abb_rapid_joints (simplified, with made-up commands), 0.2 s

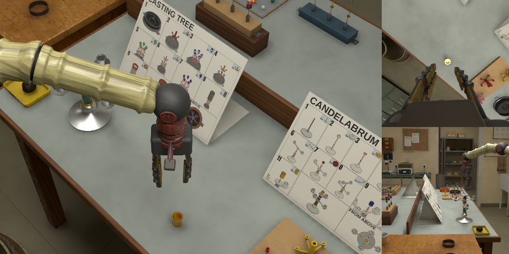R joints 43 49 12 45 1 74 -98, 621 -538 217, 0 1 -100, 82 -57 -1, 52. Torso joints 245. Camera 200 -1184 1382, 37 50 -78, 81 -58 1
MoveAbsJ [42.6,49.1,11.8,45.2,0.6,73.9,-97.8], v10, fine, tool0;
g_MoveTo 51.8;
Set_torso [244.9];

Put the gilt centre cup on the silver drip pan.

MoveAbsJ [43.4,52.6,13.1,44.2,0.8,69.4,-104.8], v300, fine, tool0;
